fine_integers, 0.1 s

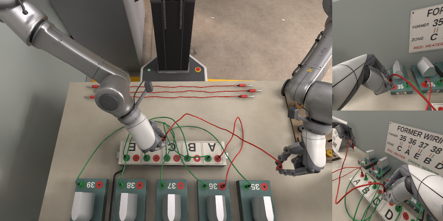R 700 -31 183, -16 33 -93, 94 34 -4, 1, tips 16 38 135, 21 62 137, 7 49 68, -11 47 60. L 785 331 184, 14 -37 -92, -95 -30 -3, 1, tips 17 -38 134, 20 -62 137, 7 -49 68, -11 -46 61. Base. Camera 888 8 844, -40 -4 -92, -1 100 -4
69979,-3088,18257,-16130,-22867,-2593,81,1645,3812,13472,2065,6159,13687,680,4867,6780,-1127,4701,6016,78501,33121,18450,23194,-17098,5044,94,1651,-3835,13439,1972,-6205,13658,697,-4892,6765,-1100,-4640,6054,0,0,0

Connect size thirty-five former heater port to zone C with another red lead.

71994,-784,17481,-15317,-22166,-3713,0,2244,6011,12672,2104,3855,12736,677,4867,6804,-1125,4705,6009,81120,33162,16838,22643,-16250,6164,0,1930,-5919,12661,2110,-3998,12752,694,-4894,6756,-1096,-4580,6128,2,-5,-4
